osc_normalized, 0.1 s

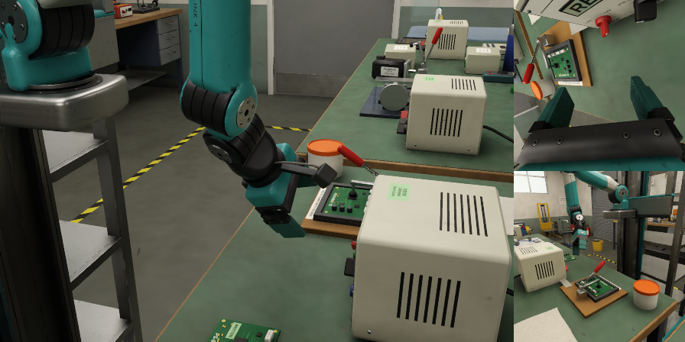R 596 -26 116, 36 51 -78, 0 -84 -55, 85. Camera 780 -763 495, -30 87 -39, 95 32 -2

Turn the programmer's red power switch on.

[-0.024, -0.007, 0.022, -0.027, 0.021, 0.011, -0.81]
